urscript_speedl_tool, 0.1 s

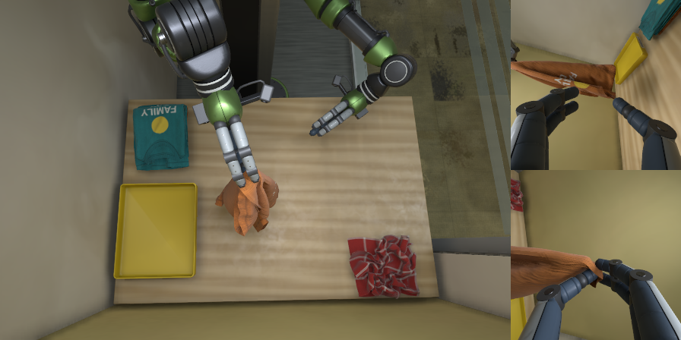R -8 513 108, 32 29 -90, -1 -95 -30, 0, tips 0 -5 141, 12 8 145, -12 9 145. L 170 791 289, -80 13 -58, 0 98 22, 49, tips 0 33 145, 12 -32 146, -12 -32 146. Base. Camera 1093, 1 97 22, 100 -1 0

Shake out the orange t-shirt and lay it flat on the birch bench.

speedl(in_tool([0.008, 0.028, -0.031, -0.09, 0.02, -0.05]), a=5) # right
rq_move(255) # right
set_thumb([0.000, 0.000, 0.000]) # right
set_index([0.000, 0.000, 0.000]) # right
set_middle([0.000, 0.000, 0.000]) # right
speedl(in_tool([0.034, 0.008, 0.001, -0.02, 0.06, 0.09]), a=5) # left
rq_move(157) # left
set_thumb([0.000, 0.000, 0.000]) # left
set_index([0.000, 0.000, 0.000]) # left
set_middle([0.000, 0.000, 0.000]) # left
set_base([0.000, 0.000, 0.00])
